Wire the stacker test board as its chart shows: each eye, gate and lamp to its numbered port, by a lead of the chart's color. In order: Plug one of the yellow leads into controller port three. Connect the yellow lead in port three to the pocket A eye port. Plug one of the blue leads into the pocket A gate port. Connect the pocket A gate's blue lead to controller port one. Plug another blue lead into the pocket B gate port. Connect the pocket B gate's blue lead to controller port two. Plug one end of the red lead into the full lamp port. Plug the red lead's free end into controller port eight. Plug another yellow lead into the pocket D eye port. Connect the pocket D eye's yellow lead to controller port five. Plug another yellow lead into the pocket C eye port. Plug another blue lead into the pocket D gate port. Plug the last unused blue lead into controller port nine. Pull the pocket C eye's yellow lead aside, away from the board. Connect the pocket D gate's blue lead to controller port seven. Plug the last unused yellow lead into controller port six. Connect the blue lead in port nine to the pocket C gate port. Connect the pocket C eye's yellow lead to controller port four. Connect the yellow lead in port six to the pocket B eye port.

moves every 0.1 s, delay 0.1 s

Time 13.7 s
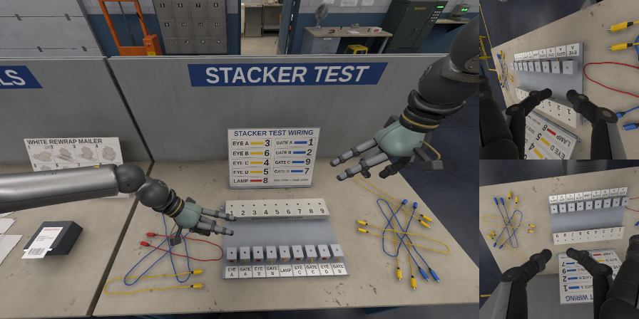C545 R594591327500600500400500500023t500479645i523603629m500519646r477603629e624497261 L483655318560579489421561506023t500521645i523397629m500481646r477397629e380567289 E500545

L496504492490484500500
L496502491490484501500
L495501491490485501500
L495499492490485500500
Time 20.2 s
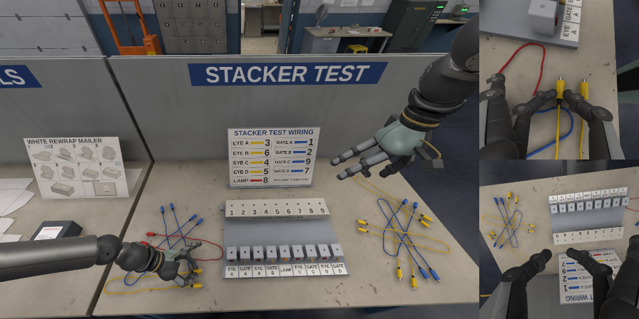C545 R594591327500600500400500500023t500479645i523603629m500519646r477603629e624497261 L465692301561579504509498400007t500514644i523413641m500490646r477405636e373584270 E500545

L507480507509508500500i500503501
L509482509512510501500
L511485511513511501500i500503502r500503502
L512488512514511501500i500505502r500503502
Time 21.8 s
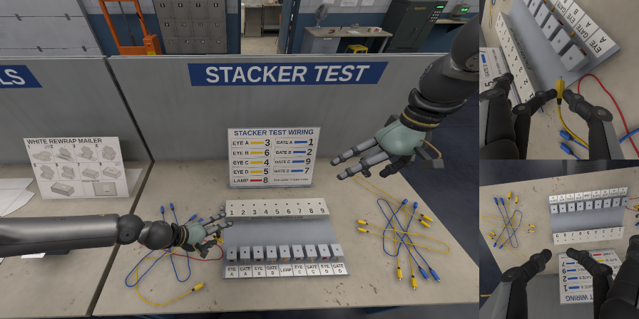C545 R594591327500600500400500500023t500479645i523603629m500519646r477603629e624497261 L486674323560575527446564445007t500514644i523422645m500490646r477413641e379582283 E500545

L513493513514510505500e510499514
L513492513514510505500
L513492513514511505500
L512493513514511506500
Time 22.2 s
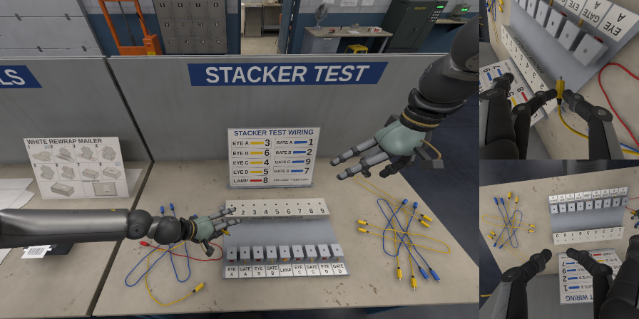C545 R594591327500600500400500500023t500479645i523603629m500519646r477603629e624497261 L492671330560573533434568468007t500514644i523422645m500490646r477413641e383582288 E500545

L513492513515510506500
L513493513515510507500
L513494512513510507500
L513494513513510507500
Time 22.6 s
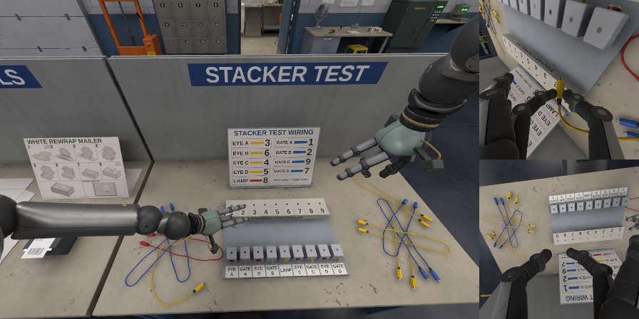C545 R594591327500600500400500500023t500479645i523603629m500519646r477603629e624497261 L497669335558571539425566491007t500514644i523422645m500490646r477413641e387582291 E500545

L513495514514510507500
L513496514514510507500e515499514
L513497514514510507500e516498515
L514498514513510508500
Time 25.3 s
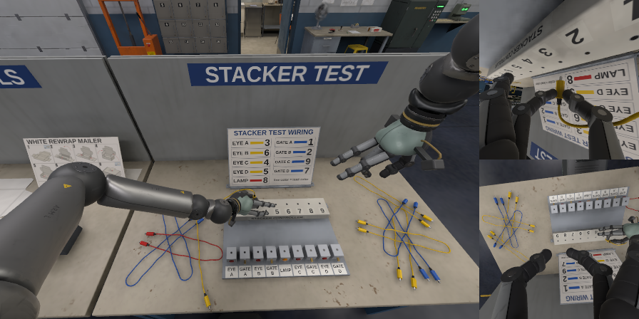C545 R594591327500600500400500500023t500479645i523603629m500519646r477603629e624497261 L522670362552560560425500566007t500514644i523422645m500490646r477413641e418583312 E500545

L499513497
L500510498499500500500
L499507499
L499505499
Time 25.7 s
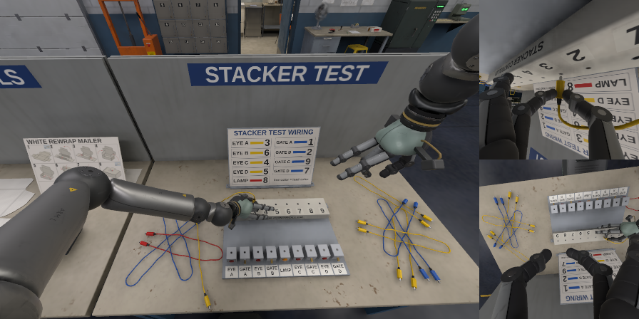C545 R594591327500600500400500500023t500479645i523603629m500519646r477603629e624497261 L522676361552562559425501566007t500514644i523422645m500489646r477413641e420586312 E500545

L499503498
hold
hold
hold
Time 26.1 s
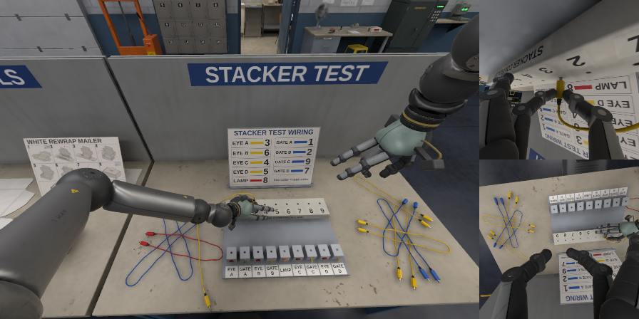C545 R594591327500600500400500500023t500479645i523603629m500519646r477603629e624497261 L522677361552562559425501566007t500514644i523422645m500489646r477413641e420587311 E500545

hold
L499501499t500479489m500530482
L499502499t500477488m500533480
L499503499t500476487
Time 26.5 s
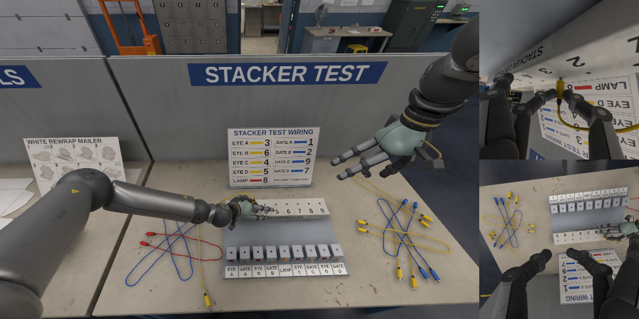C545 R594591327500600500400500500023t500479645i523603629m500519646r477603629e624497261 L522677361552562559425501566006t500514644i523422645m500490646r477413641e420587311 E500545

L499504499499500500500t500477488
L500506500m500534479
L500508500
L500509500e507503501
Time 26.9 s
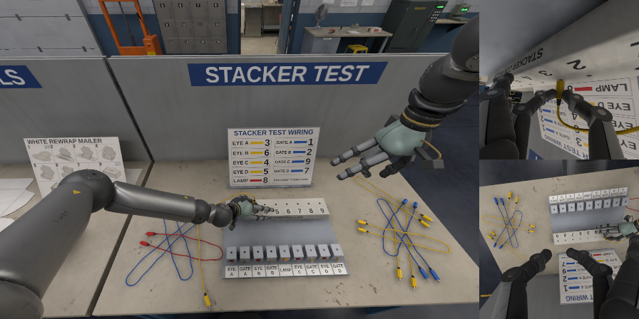C545 R594591327500600500400500500023t500479645i523603629m500519646r477603629e624497261 L522679362552562558425502566006t500513644i523422645m500490646r477413641e421588312 E500545

L500510500500500501500
hold
hold
hold
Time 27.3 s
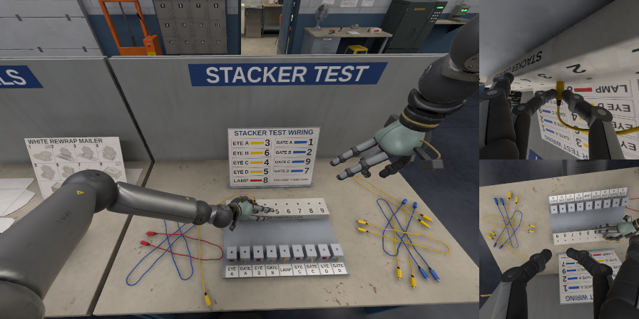C545 R594591327500600500400500500023t500479645i523603629m500519646r477603629e624497262 L523680362552562559424501565006t500513644i523422645m500490646r477413641e423589312 E500545

hold
hold
hold
L499503499t500489495m500519491
L498500499t500499500m500501500
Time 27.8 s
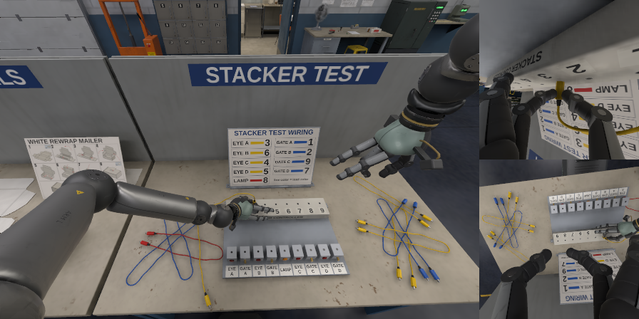C545 R594591327500600500400500500023t500479645i523603629m500519646r477603629e624497262 L522679362552562559425501566006t500513644i523422645m500489646r477413641e422588312 E500545

L499499499t500501500m500499500
hold
Lt500501500
Lt500501500m500500499
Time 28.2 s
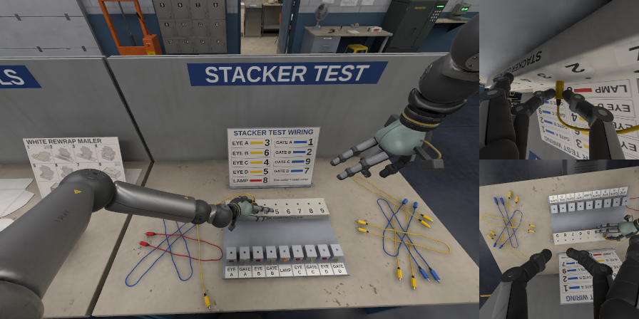C545 R594591327500600500400500500023t500479645i523603629m500519646r477603629e624497261 L522679361552563558425501566010t500515644i523422645m500487646r477413641e421588311 E500545

L500498499t500505500i500498499m500496500r500499499
L498498498t500507500i500487493m500493500r500492494
L492497491497500502500t500507500i500482489r500491494
L485496483493500506500t500504500i500481488m500496500r500489492
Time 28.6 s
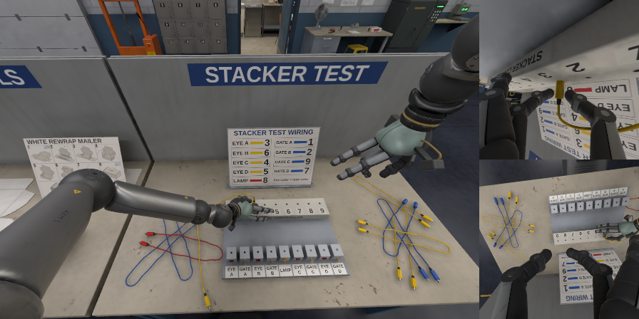C545 R594591327500600500400500500023t500479645i523603629m500519646r477603629e624497261 L521679360551563558425501566019t500519644i523416642m500483646r477410639e421588311 E500545

L481490479490500509500t500501501i500487491r500490492
L482483479488500510500i500492493r500494495e493474506
L487474485488500510500
L492468489488500509500i500498498r500496496
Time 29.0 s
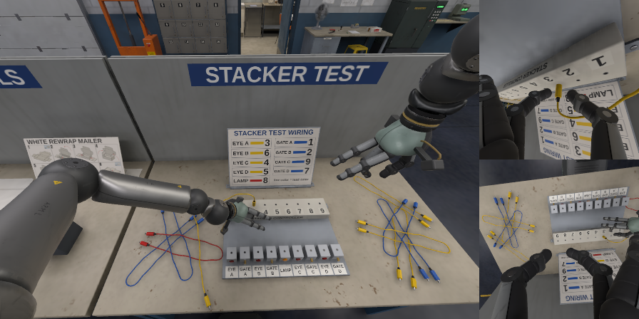C545 R594591327500600500400500500023t500479645i523603629m500519646r477603629e624497261 L514674352542577547425501566024t500522645i523400632m500480646r477401632e416580312 E500545

L490469482488498506500i500496496
L486475472487495502500i500496496
L483485467485493500500r500496496e489487498
L483494466483493500500r500496496e491492498
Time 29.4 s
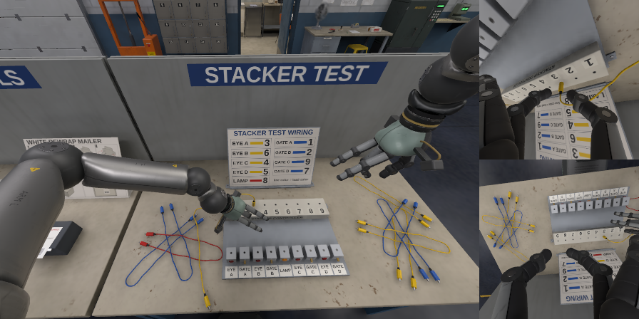C545 R594591327500600500400500500023t500479645i523603629m500519646r477603629e624497261 L509663343535587534422508561024t500522645i523401633m500480646r477401632e414570314 E500545

L483499466482492500500e492496497
L484500466482492501500
L484501467483492501500i500496496
L485501467484492502500
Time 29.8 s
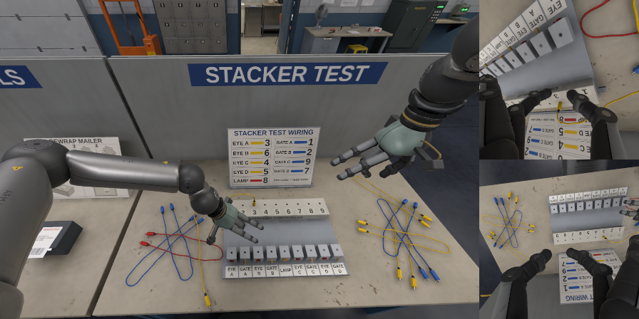C545 R594591327500600500400500500023t500479645i523603629m500519646r477603629e624497261 L502663328532594514415522548024t500522645i523402633m500480646r477401632e410568313 E500545

L484501467483492503500
L484501467484492503500
L484501467484492504500i500496496e495499498
L485501467484492504500
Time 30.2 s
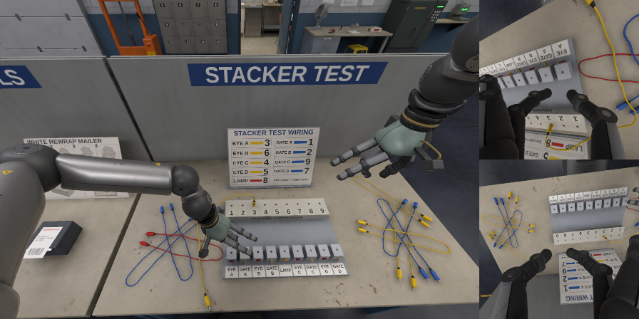C545 R594591327500600500400500500023t500479645i523603629m500519646r477603629e624497261 L494663312527596492408528529024t500522645i523402633m500480646r477401632e406568311 E500545

L484501467484492505500
L484501466484492506500
L484501466484492507500
L484501466485492507500i500496496
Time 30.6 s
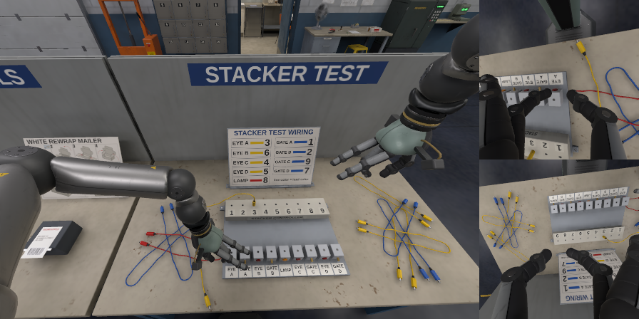C545 R594591327500600500400500500023t500479645i523603629m500519646r477603629e624497261 L488664299522594475404525513024t500522645i523403634m500480646r477401632e404569309 E500545

L484502468485493507500
L485505469485493508500e501506499
L486513472486493509500e506510501
L489521477486493509500
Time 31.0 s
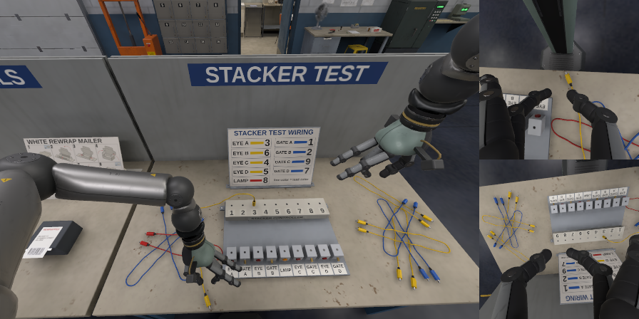C545 R594591327500600500400500500023t500479645i523603629m500519646r477603629e624497261 L481667284514588454401513495024t500522645i523403634m500480646r477401632e404574308 E500545

L493529485486493509500i500496497
L497533494488494509500
L498530498492496507500
L499523499495498504500i500496496
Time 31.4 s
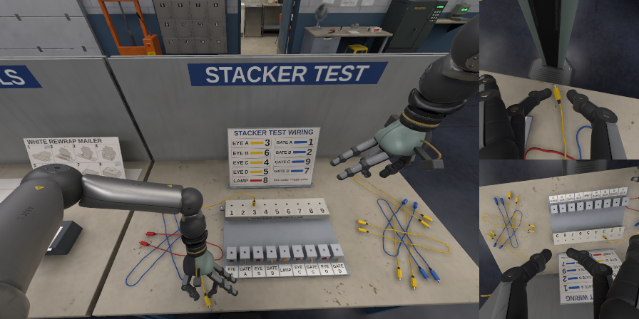C545 R594591327500600500400500500023t500479645i523603629m500519646r477603629e624497261 L479679280508580441401500486024t500522645i523401633m500480646r477401632e410581309 E500545

L500513499
Li500496497
hold
hold
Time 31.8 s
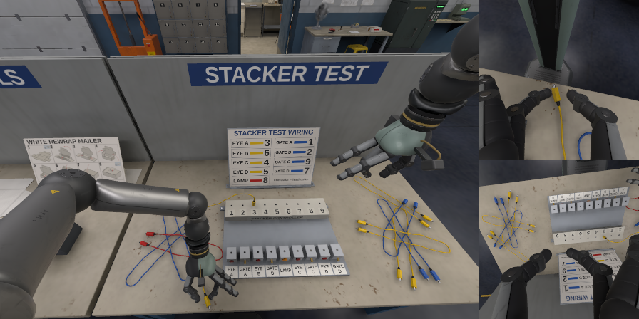C545 R594591327500600500400500500023t500479645i523603629m500519646r477603629e624497261 L479683280507578438401497485024t500522645i523399630m500480646r477401632e414586309 E500545

hold
L500511500500502500500
L501521499500503500500
L502522498500503500500
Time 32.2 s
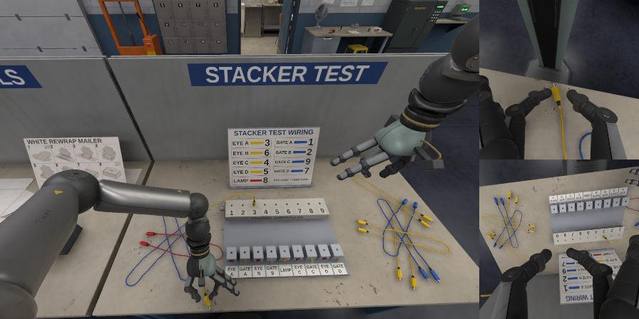C545 R594591327500600500400500500023t500479645i523603629m500519646r477603629e624497261 L479687280506578438401497486024t500522645i523397629m500480646r477401632e415586310 E500545

L501519499
L500516499e510506501
L499513498501500500500
L499507499r500498498
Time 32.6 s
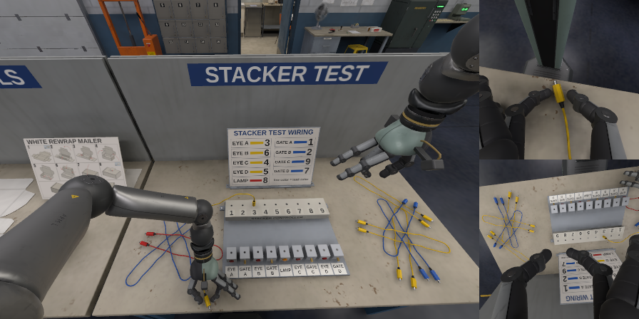C545 R594591327500600500400500500023t500479645i523603629m500519646r477603629e624497261 L480694280505578438401497488024t500522645i523397629m500480646r477400632e420591310 E500545

Lr500498498
L499504500r500497498
hold
Lm500500501r500497497
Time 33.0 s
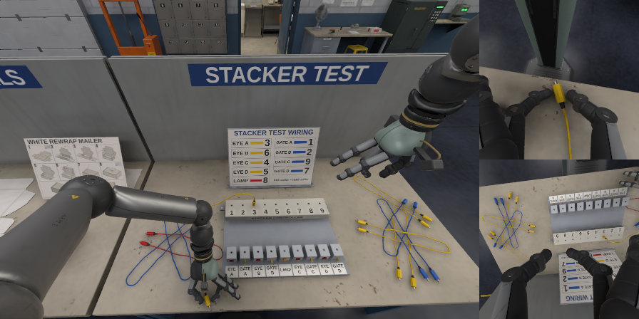C545 R594591327500600500400500500023t500479645i523603629m500519646r477603629e624497262 L480695280506579438401498489023t500521645i523397629m500480646r477398630e420591310 E500545

Lr500497497
Lm500500501r500498498
hold
Lt500498500m500501501r500501500
Lt500495500m500504501r500501501
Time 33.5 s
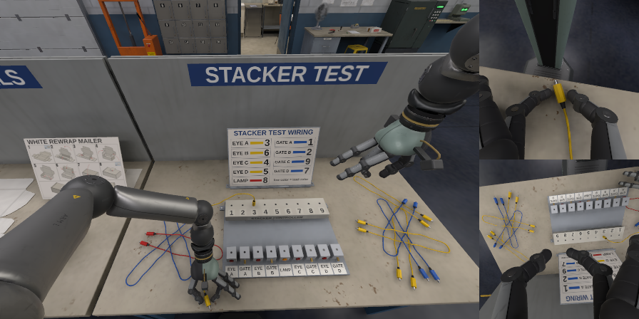C545 R594591327500600500400500500023t500479645i523603629m500519646r477603629e624497262 L480695280505578438401498489023t500522645i523397629m500481646r477396628e421591310 E500545

hold
Lt500494500r500501501
Lt500494500m500505500
Lt500494500m500505500
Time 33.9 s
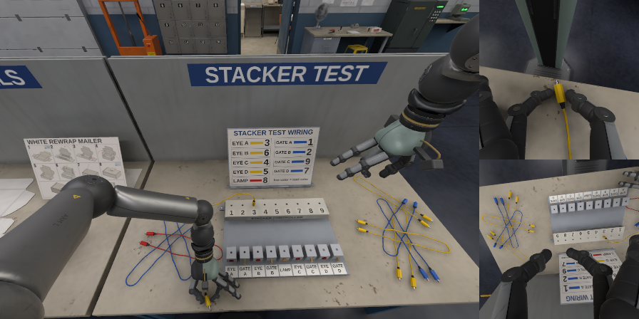C545 R594591327500600500400500500023t500479645i523603629m500519646r477603629e624497262 L480695280506578438401498489018t500518645i523397629m500483647r477397629e420591310 E500545

Lt500494500m500506500
Lt500494500m500505500
Lt500496498i500501501m500504498r500501501
Lt500490496i500505504m500514494r500503503
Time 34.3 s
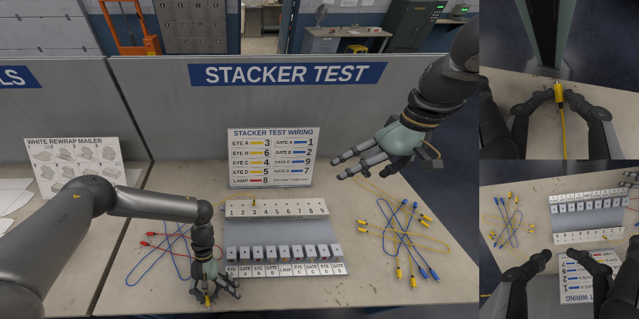C545 R594591327500600500400500500023t500479645i523603629m500519646r477603629e624497262 L480695280505578438401497488012t500516646i523397629m500486647r477397628e421591310 E500545

Lt500484492i500506505m500522489r500505505
L499504499t500482492i500506505m500524488r500506505
Li500506505
Li500506505r500506505
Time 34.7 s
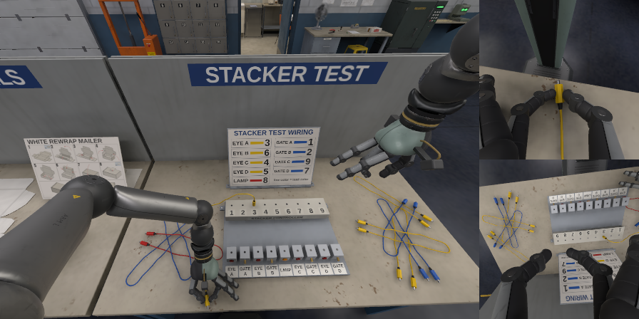C545 R594591327500600500400500500023t500479645i523603629m500519646r477603629e624497262 L480695280505579438401497488008t500514644i523403634m500488646r477397629e421591310 E500545

Lt500484493i500507505r500506505
Li500507504r500506505
Li500507504
L499502499i500507504
